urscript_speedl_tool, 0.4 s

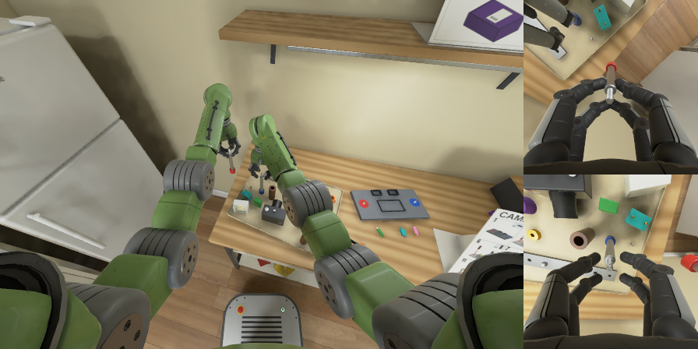R 3 648 506, 0 100 -1, -97 0 25, 27, tips 18 -21 147, 18 21 147, -18 21 147, -18 -21 147. L -144 574 566, 0 100 0, -91 0 -40, 8, tips 18 11 145, 18 -13 145, -18 -5 146, -18 4 146. Base. Head 0 52. Camera 1623, 0 79 61, 100 0 0

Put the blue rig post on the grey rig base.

speedl(in_tool([0.002, 0.002, 0.022, 0.00, 0.00, 0.00]), a=5) # right
rq_move(201) # right
set_thumb([0.000, 0.000, 0.000]) # right
set_index([0.000, 0.000, 0.000]) # right
set_middle([0.000, 0.000, 0.000]) # right
set_ring([0.000, 0.000, 0.000]) # right
speedl(in_tool([0.000, 0.000, 0.000, 0.00, 0.00, 0.00]), a=5) # left
rq_move(255) # left
set_thumb([0.000, 0.000, 0.000]) # left
set_index([0.000, 0.000, 0.000]) # left
set_middle([0.000, 0.000, 0.000]) # left
set_ring([0.000, 0.000, 0.000]) # left
set_base([0.000, 0.000, 0.000])
set_head([0.00, 0.00])
